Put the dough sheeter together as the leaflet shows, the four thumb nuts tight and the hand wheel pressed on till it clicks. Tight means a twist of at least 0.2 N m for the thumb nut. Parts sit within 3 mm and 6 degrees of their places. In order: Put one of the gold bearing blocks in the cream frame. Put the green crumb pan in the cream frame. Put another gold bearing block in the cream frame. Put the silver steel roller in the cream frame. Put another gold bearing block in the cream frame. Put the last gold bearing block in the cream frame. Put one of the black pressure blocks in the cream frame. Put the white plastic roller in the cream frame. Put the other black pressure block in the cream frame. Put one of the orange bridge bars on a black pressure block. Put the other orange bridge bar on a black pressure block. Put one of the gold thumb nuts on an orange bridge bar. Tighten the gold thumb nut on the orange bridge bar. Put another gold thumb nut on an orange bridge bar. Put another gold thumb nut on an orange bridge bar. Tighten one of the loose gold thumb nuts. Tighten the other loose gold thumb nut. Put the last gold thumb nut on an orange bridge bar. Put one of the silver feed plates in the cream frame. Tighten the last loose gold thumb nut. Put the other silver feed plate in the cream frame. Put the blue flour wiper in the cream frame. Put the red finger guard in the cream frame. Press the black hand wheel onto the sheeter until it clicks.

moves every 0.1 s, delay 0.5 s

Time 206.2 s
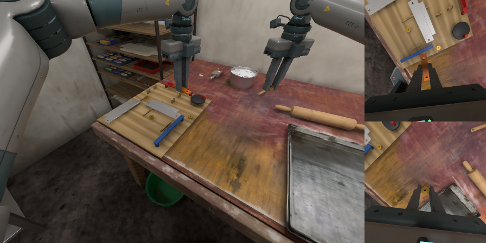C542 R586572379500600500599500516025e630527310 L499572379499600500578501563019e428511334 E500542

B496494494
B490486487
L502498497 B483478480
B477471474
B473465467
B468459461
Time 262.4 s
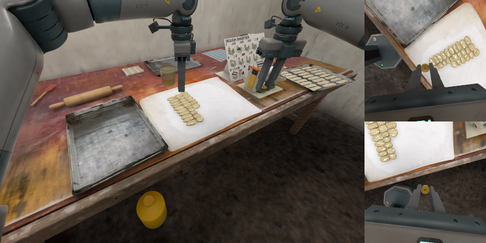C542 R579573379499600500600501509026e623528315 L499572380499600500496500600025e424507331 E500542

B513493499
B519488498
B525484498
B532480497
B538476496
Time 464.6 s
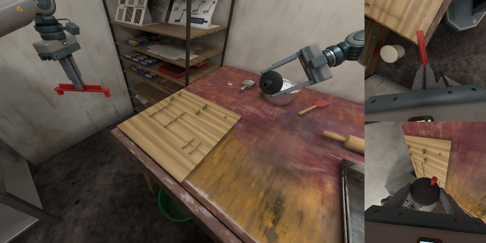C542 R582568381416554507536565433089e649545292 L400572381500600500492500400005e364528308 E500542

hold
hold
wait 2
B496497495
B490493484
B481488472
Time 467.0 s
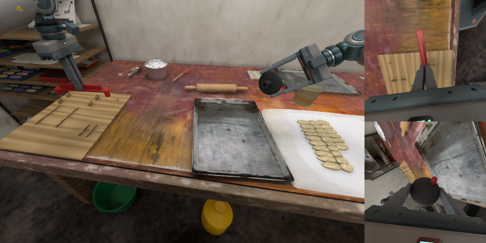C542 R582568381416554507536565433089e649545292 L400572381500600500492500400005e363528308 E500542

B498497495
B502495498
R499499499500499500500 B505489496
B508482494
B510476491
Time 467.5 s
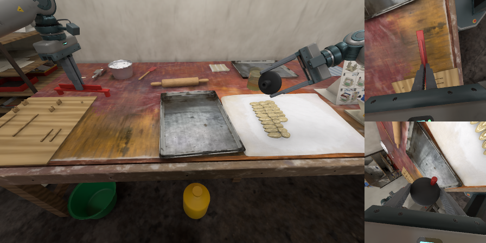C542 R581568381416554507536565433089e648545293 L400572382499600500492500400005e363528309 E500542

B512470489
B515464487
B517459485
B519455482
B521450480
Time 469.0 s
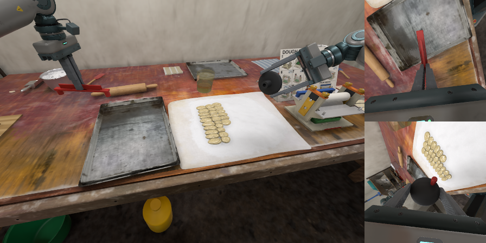C542 R582568381416554506537565433089e649545292 L400572381500600500492500400005e364528308 E500542

R500498498 B528430473
B527432474
B527433474
B526436475
B525439477
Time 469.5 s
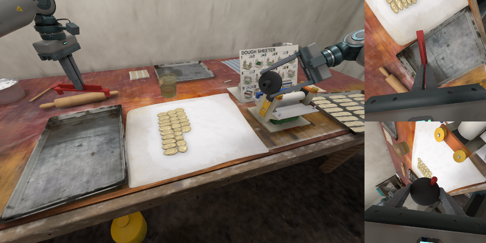C542 R582568381416554506536565433089e649545292 L400572381500600500492500400005e364528308 E500542

B523443478
B522446479
B520451481
B518456483
B516462485
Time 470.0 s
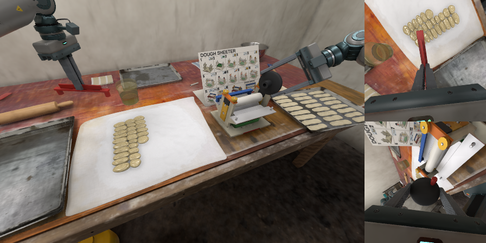C542 R582568381416554506536565433089e649545292 L400572381500600500492500400005e363528308 E500542

B514467487
B512473490
B509478492
B507484494
B504491496
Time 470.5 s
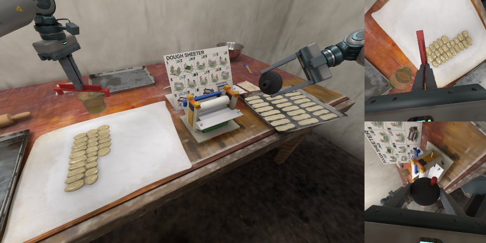C542 R582568381416554506536565433089e648545292 L400572381500600500492500400005e363528307 E500542

hold
hold
hold
hold
hold
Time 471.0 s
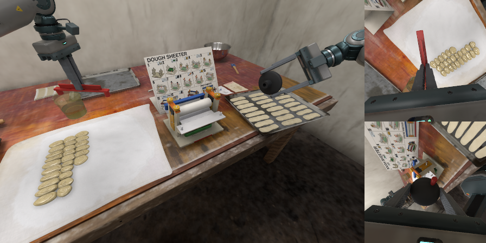C542 R582568381416554506536565433089e648545292 L400572381500600500492500400005e363528307 E500542

hold
hold
hold
L510499497500499500500
L523498497500497500500
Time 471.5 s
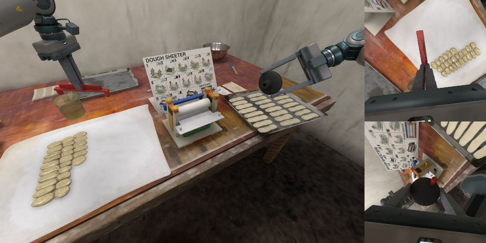C542 R582568381416554506537565433089e649545293 L400572381500600500492500400005e364528308 E500542

L542498495500494500500
L557497494500492500500
L568497492500490500500
L572497492500490500500
L574497491500490499500e534489524
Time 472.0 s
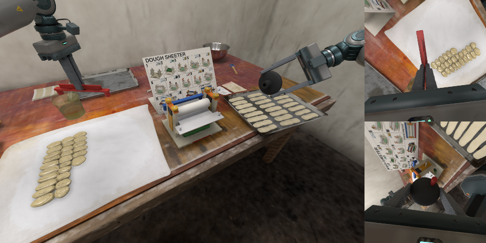C542 R582568381416554506536565433089e649545292 L400572381500600500492500400005e364528308 E500542

L574497492500490499500e538488525
L574497491500489499500e540487524
L573496492500489499500
L573497491500489499500
L574497492501490499500
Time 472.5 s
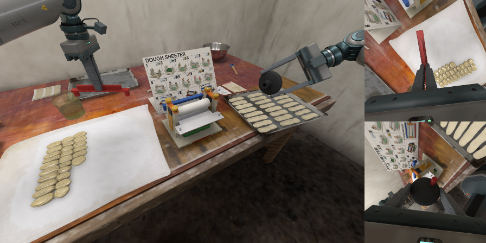C542 R582568381416554506536565433089e649545292 L423571379499600500503500400005e372526315 E500542

L574497492501490500500
L574497492500490500500
L573497491500489499500
L573497491500489499500e559490515
L572497491501489499500
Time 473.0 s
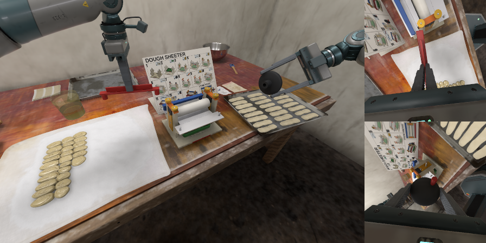C542 R582568381416554506536565433089e649545292 L453570376500600500518500402005e388520324 E500542

L573497492501490499500
L573498492501490499500
L571501492500490500500
L559514493500491500500
L544530494
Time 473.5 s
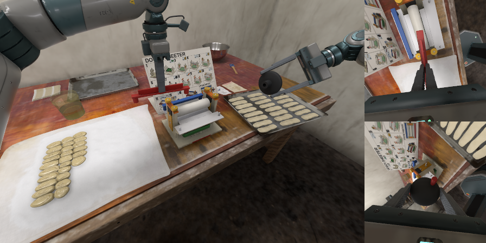C542 R582568381416554506536565433089e649545292 L483570373500600500533500406005e410516332 E500542

L525546496501496499500
L510554498
L502550498
L499540499
L499524498
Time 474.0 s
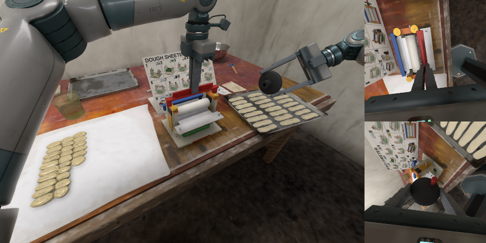C542 R581568381416554506536565433089e648545292 L513570370499600499546500411005e436514335 E500542

L499511499
hold
L499500499
hold
hold
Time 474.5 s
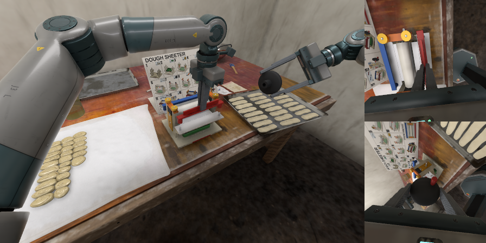C542 R581568381416554506536565433089e648545292 L519590369500600500549500413005e440524339 E500542

hold
hold
L497498499
hold
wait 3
L500499499
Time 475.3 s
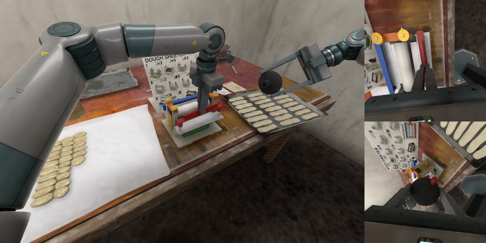C542 R581568381416554506536565433089e648545292 L519593369500600500549500413005e439525339 E500542

L501500499
L501501498
L500503498
L500505498
L499506499
L499506499
L499507499
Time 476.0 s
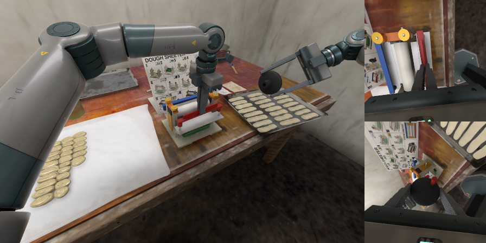C542 R581568381416554506536565433089e648545292 L519593369500600500549500413005e439525339 E500542

L499499499
hold
hold
hold
hold
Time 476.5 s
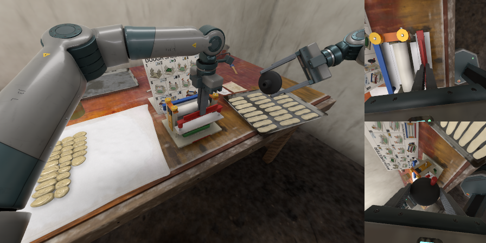C542 R581568381416554506536565433089e648545293 L520594369500600500549500413005e439526340 E500542

hold
L499496499
L499493499
hold
hold
hold
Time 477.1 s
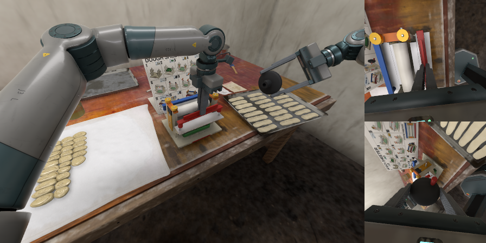C542 R581568381416554506536565433089e648545292 L520594369500600500549500413005e439526340 E500542

hold
hold
L499501499
L499503499
L498505499
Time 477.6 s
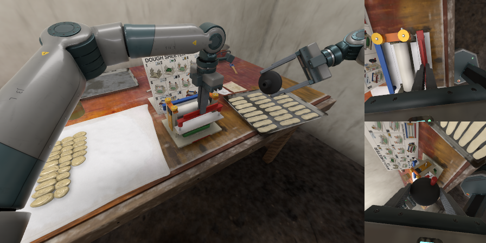C542 R581568381416554506536565433089e648545292 L520593369500600500549500413005e439525339 E500542

L498506499
L498506499
L499507499
L499499499
hold
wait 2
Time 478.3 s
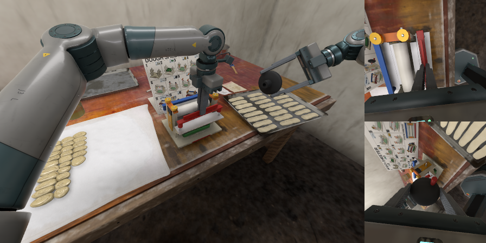C542 R581568381416554506536565433089e648545292 L519594369500600500549500413005e439526340 E500542

hold
hold
L499496499
L499493499
hold
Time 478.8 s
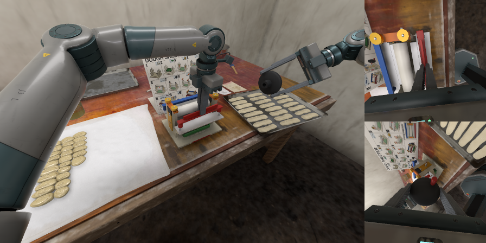C542 R581568381416554506536565433089e648545292 L520594369500600500549500413005e439526340 E500542

L499495498
hold
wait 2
L499499496500502500500
L499499494499503500500
L499499494
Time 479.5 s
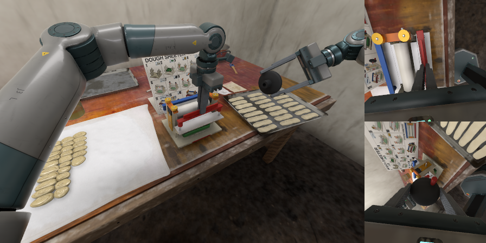C542 R581568381416554506536565433089e648545292 L520593369500600500549500413005e439526339 E500542

L499498496500502500500
hold
hold
hold
hold
L499500498
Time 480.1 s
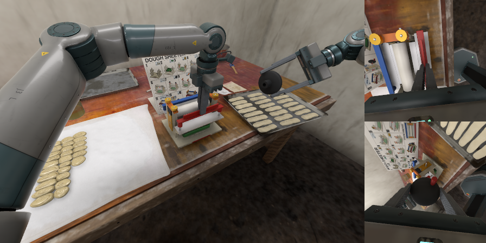C542 R581568381416554506536565433089e648545292 L520593368500600499547500412005e439526339 E500542

L499502498500500499500
L499505498
L499506499
L499506499
L499506499
L499506498
L499506498
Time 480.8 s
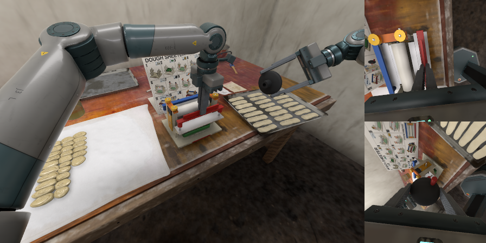C542 R581568381416554506536565433089e648545292 L520593368500600500546500411005e439526339 E500542

L499506499
L499506499
L499506499
L499506499
hold
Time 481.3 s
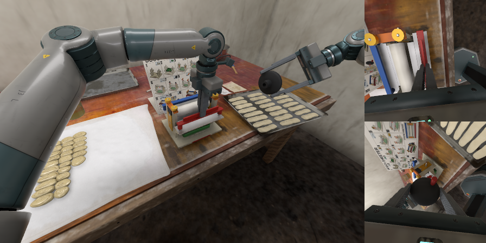C542 R581568381416554506536565433089e648545292 L520596368500600500546500411005e438527340 E500542

L499499499
hold
hold
hold
hold
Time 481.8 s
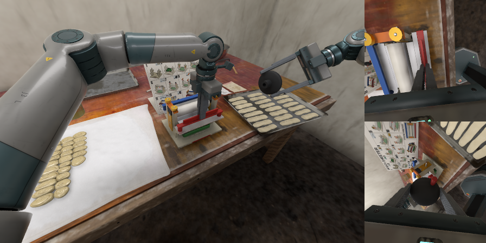C542 R581568381416554506536565433089e648545292 L520598368500600500546500411005e438529340 E500542

hold
R492498507 L499499498500500500514
R483498518 L499499498500500500509
R470498533
R460499545500501500500 L498497500
R453499553 L498490500
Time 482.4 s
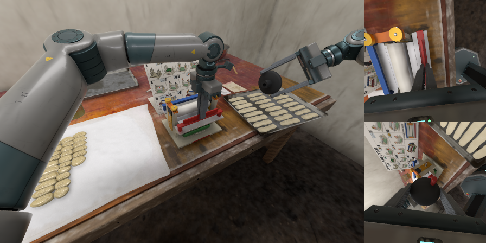C542 R581568381416554506536565433089e648545292 L520598368500600500546500411005e438529340 E500542

R451501555500502500500 L499480499
R455511550e448501549 L499461498
R461526541 L496446498
R473543526 L482442498
R484555512 L464449498
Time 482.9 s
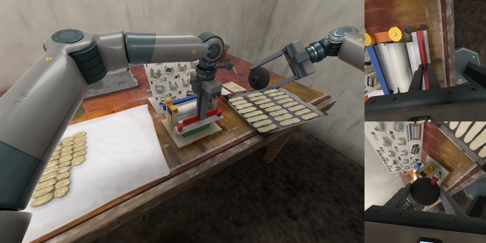C542 R572568392416554506536565433089e642544302 L520598368500600500546500411014e438529340 E500542

R492562502 L442465499
R495564498 L428479499
R495564497500501499500 L419488499
R495562496e496531502 L417492499
R491551494e497525500 L417493499
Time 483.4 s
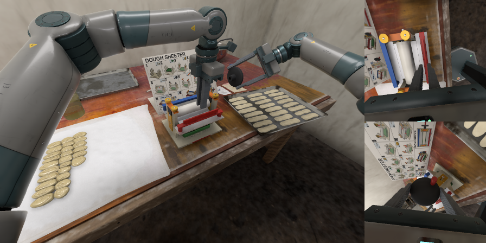C542 R557577410416554507536564432089e624546320 L517582368500600500546500411014e438521338 E500542

R487537491e498518501 L420493498
R482521489e501512497 L433494498
R480510488e501506499 L449495498
R485503491e500502500 L470497498
R492501494
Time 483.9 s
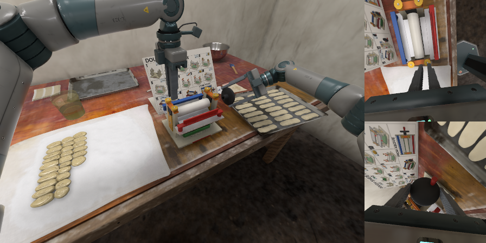C542 R555604410416554507535564432089e624560320 L488574368501600500546500411014e413517333 E500542

L495499499
hold
hold
hold
hold
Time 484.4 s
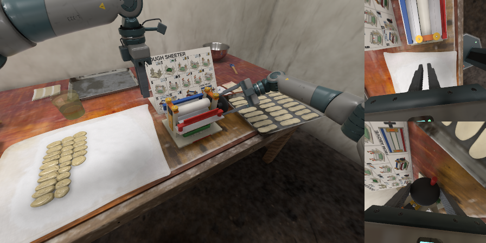C542 R549612406417555508536564432089e625564319 L465572368501600500546500411014e393519326 E500542

hold
R500498499
R500497499
hold
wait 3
R498499498
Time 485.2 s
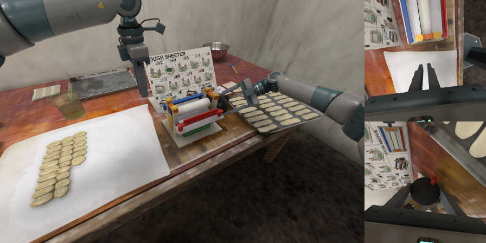C542 R548612406416554508535564432089e625564318 L465571368500600500546500411014e392519326 E500542

R496499498501499501500
R494500497
R492499496
R492499495
R492499495
R493499495
R493499495
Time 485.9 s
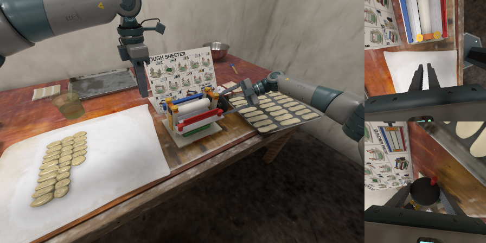C542 R548611406416554508536564432089e626564318 L465571368500600500546500411014e392519326 E500542

R493499495
R493499495
R493498495
R493498495
R493498495
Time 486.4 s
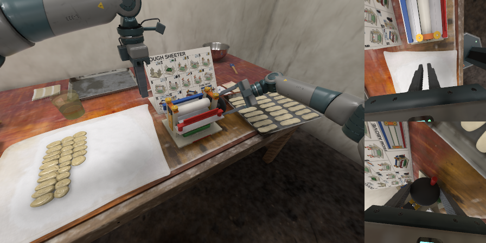C542 R545611405416554507535565433089e626564318 L465571368500600500546500411014e392519326 E500542

R493498496
R493498495
R492498495
hold
hold
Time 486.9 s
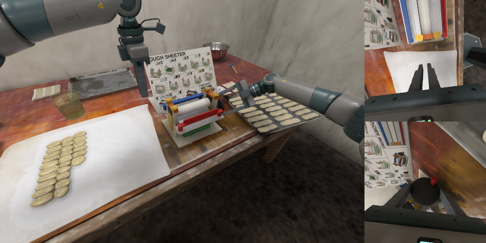C542 R543612403416554507536565433089e626564318 L465571368500600500546500411014e392519326 E500542

hold
R497498497
hold
hold
R498498498
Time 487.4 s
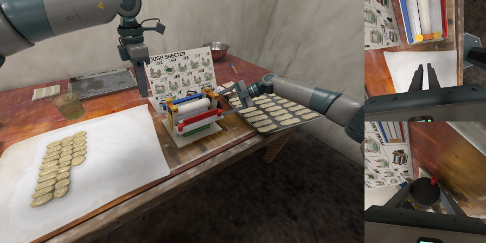C542 R540611402416554508535565433089e627564317 L465571368500600500546500411014e392519326 E500542

R500498499
R501498500
R502498500
hold
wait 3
R501499499500500500515
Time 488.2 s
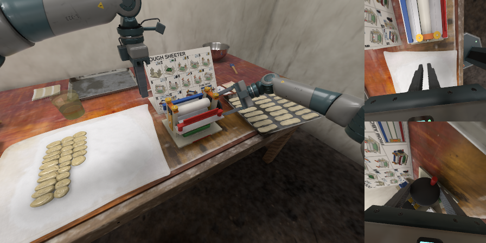C542 R540612402416554508535565433089e627564317 L465571368500600500546500411014e392519326 E500542

hold
R500499499
hold
hold
hold
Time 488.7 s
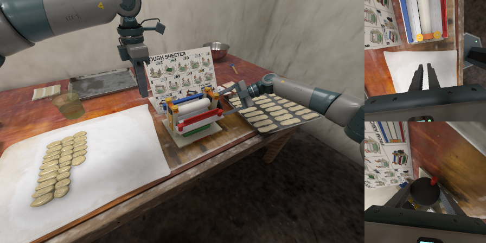C542 R541612402416553507535565433089e627564317 L465571368500600500546500411014e392519326 E500542

R501498498
R507494498
R514490498
R523484497
R529479496
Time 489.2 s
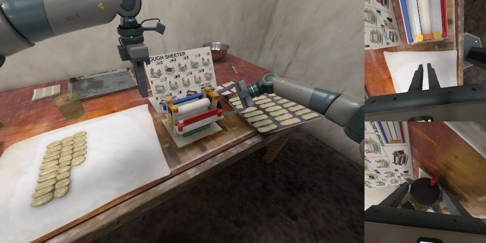C542 R541611403416553507535565432104e627564317 L465571368500600500546500411014e392519326 E500542

R531474496e509485494
R528469497e507483495
R520459497
R512448498
R505439498
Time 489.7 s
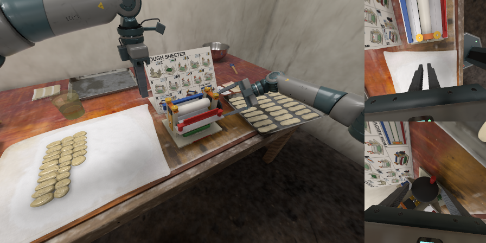C542 R546608402416553507535565432104e628563316 L465571368500600500546500411014e392519326 E500542

R501438499
R500447499
R499459499
R499475499
hold
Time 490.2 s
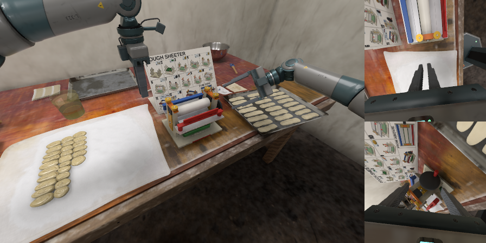C542 R555593401416553508535565433104e632556313 L465571368500600500546500411014e392519326 E500542

hold
hold
R499499498
hold
hold
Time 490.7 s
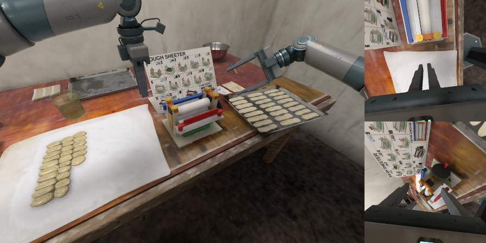C542 R556575401416554507535565432104e632547313 L465571368500600500546500411014e392519326 E500542

hold
hold
hold
hold
hold
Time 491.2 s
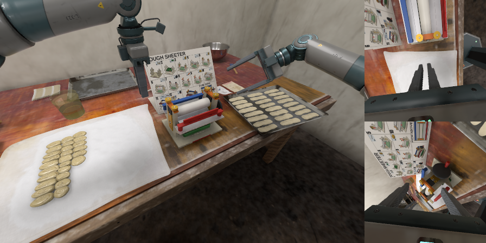C542 R556575401416553507535565433104e632547313 L465571368500600500546500411014e392519326 E500542

hold
hold
hold
hold
hold
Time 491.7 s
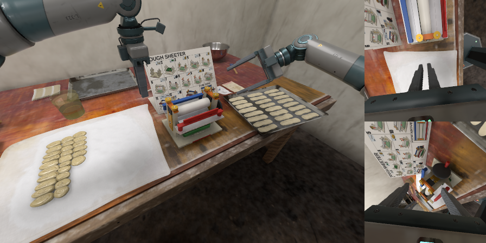C542 R556575401416553507535565432104e632547313 L465571368500600500546500411014e392519326 E500542

done
